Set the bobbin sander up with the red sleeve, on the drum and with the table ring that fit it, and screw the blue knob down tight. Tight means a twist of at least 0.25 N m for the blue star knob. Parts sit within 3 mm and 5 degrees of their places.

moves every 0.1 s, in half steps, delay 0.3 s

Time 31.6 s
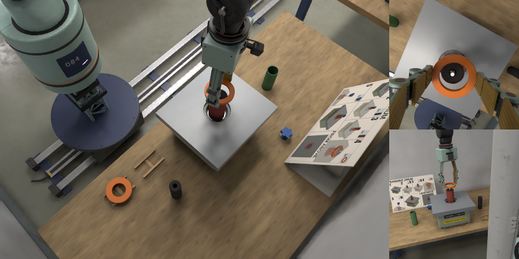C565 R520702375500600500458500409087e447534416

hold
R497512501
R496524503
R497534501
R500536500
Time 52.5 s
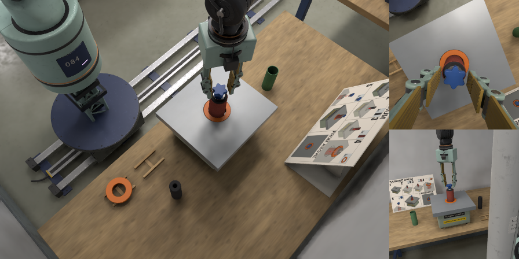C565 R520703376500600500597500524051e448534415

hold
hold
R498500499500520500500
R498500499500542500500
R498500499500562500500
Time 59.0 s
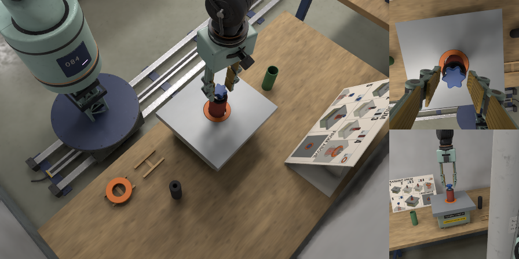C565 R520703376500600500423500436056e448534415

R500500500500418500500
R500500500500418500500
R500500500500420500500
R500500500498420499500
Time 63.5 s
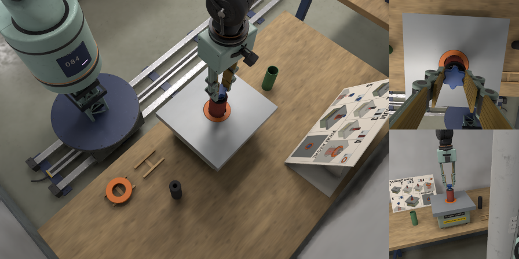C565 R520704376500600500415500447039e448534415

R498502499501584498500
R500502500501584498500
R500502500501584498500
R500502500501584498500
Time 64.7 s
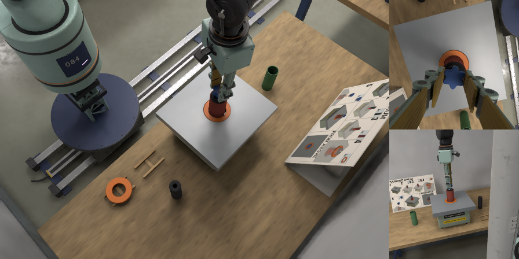C565 R520704376500600500473500596039e448534415

R500502500498540499516
R500502500498518499500
hold
hold
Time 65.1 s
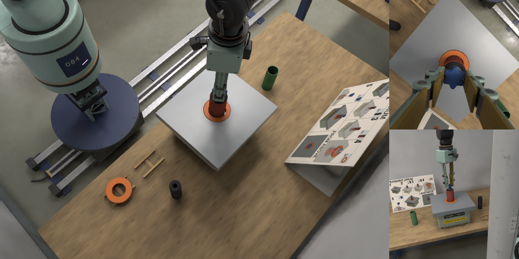C565 R520704376500600500520500598039e448534415

R500498500
hold
R500500500500490500500
R500500500500472500500
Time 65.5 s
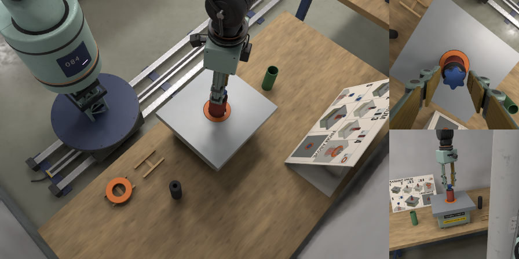C565 R520704376500600500528500596056e448534415

R500500500500450500500
R500500500500432500500
R500500500500422500500
R500500500500418500500
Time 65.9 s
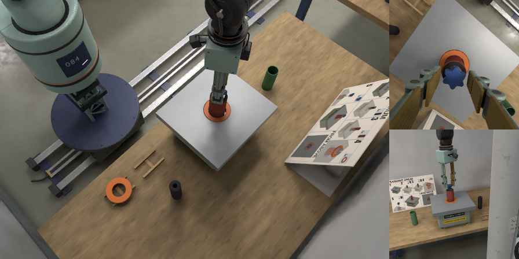C565 R520704376500600500519500598056e448534415

R500500500500418500500
R500500500500420500500
R500500500500420500500
R500500500500418500500
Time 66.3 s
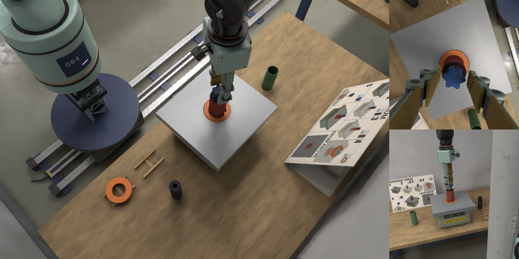C565 R520704376500600500464500593056e448534415

R500500500499418502500
R500500500499420502500
R500500500500420500500
R500500500500418500500
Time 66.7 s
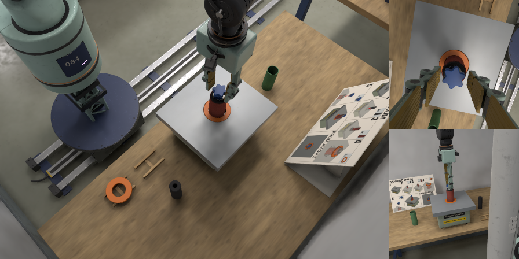C565 R520704376500600500413500550056e448534415

R500500500500420500500
R500500500500420500500
R500500500500420500500
R500500500500418500500
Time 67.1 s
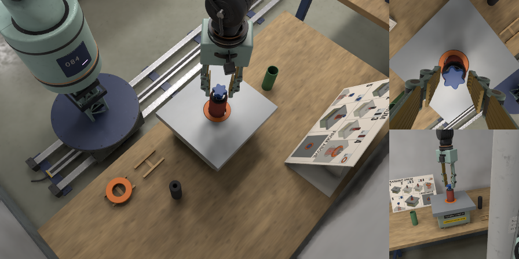C565 R520704376500600500400500499056e448534415

R500500500500418500500
R500500500500420500500
R500500500500420500500
R500500500500420500500
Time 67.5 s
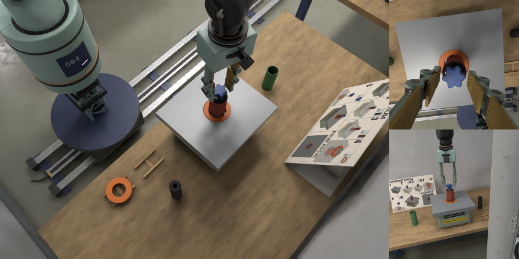C565 R520704376500600500418500442056e448534415

R500500500500420500500
R500500500500418500500
R500500500500418500500
R501500498500420500500
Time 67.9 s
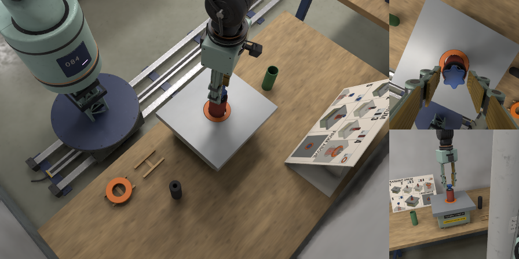C565 R520704376500600500466500406056e448534415

R500500500498420499500
R500500500498418499500
R500500500500418500500
R500500500499420502500
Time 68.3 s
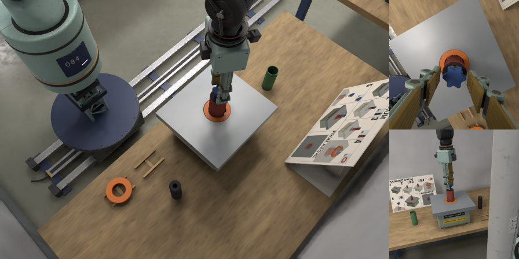C565 R520704376500600500525500403056e448534415

R500500500500420500500
R499500502500418500500
R499500497500418500500
R500500500500420500500
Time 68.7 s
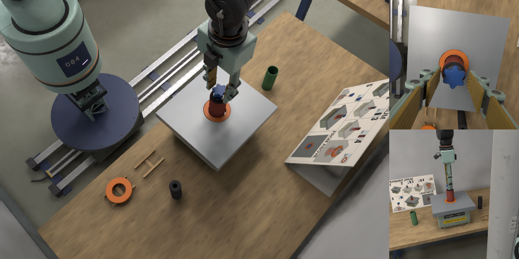C565 R520704376500600500576500435056e448534415

R500500500500426500500
R500500500500438500500
R500500500500456500475
R500500500500478500500
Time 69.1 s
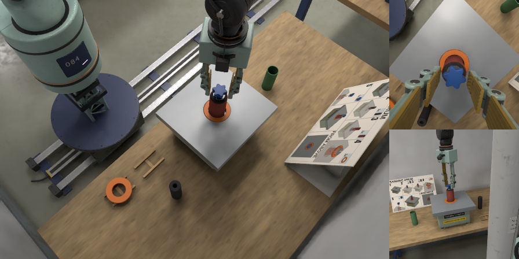C565 R520704376500600500600500497056e448534415

hold
hold
hold
hold
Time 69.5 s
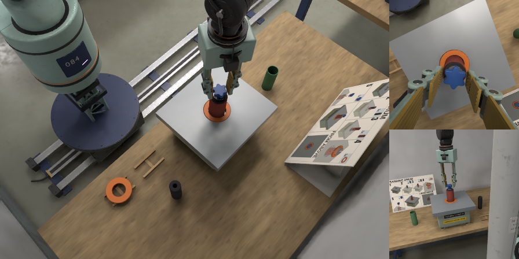C565 R520704376500600500597500525040e448534415

hold
hold
R498500499500520500500
R498500499500542500500
R500500500500562500500
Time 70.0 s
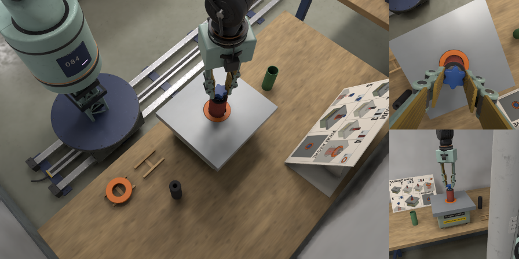C565 R520704376500600500597500524039e448534415

R500500500500574500500
R498500499500580500500
R498500499500582500500
R498500499500582500500
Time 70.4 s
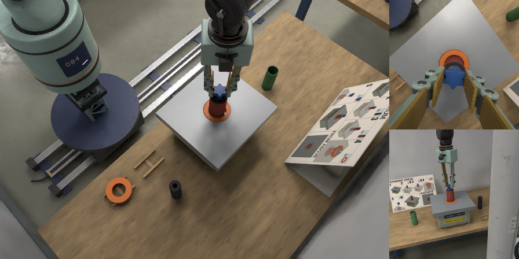C565 R520704376500600500599500490039e448534415

R498500499500580500500
R498500499500580500500
R498500499500582500500
R498500499500582500500
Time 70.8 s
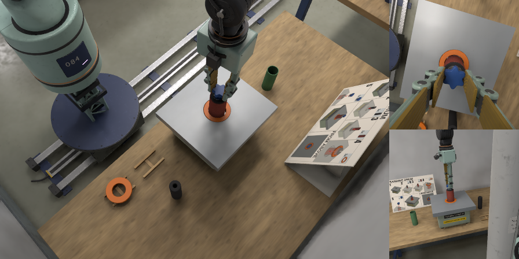C565 R520704376500600500571500430039e448534415

R498500499500582500500
R498500499500582500500
R498500499500580500500
R498500499500580500500
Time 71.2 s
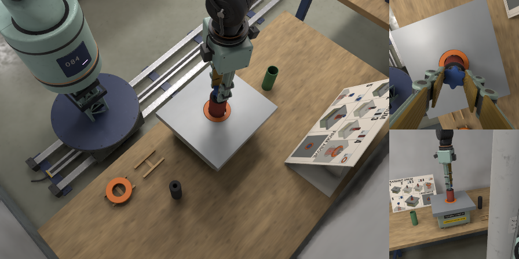C565 R520704376500600500525500403039e448534415

R498500499500582500500
R498500499500582500500
R498500499500582500500
R498500499500580500500
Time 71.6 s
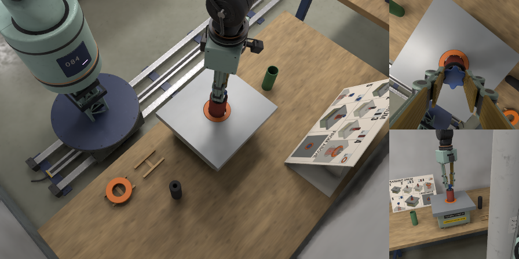C565 R520704376500600500459500409039e448534415

R498500499500580500500
R498500499500582500500
R498500499500582500500
R498500499500580500500
